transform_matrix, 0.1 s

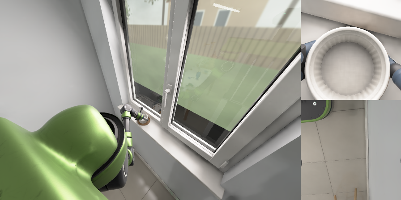R 364 -220 804, 0 0 -100, 100 0 0, 126, tips 0 -75 146, 12 74 147, -12 74 147. L 523 576 1064, 60 11 -79, 18 -98 0, 76, tips 0 45 145, 12 -46 147, -12 -50 147. Head 45 38. Camera 95 63 1803, 56 56 -61, 70 -71 0
right matrix: 0.000 1.000 0.000 0.364 1.000 0.000 -0.001 -0.220 -0.001 0.000 -1.000 0.804; gripper: 0.126; thumb: 0.000 -0.075 0.146; index: 0.012 0.074 0.147; middle: -0.012 0.074 0.147
left matrix: 0.779 0.182 0.601 0.523 0.145 -0.983 0.110 0.576 0.611 0.002 -0.792 1.064; gripper: 0.076; thumb: 0.000 0.045 0.145; index: 0.012 -0.046 0.147; middle: -0.012 -0.050 0.147
head: 0.781 0.659

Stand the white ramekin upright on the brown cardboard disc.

right matrix: 0.000 1.000 0.001 0.364 1.000 0.000 0.000 -0.220 0.000 0.001 -1.000 0.803
left matrix: 0.778 0.182 0.602 0.523 0.146 -0.983 0.109 0.576 0.611 0.003 -0.791 1.064; gripper: 0.061; thumb: 0.000 0.033 0.144; index: 0.012 -0.036 0.147; middle: -0.012 -0.038 0.147
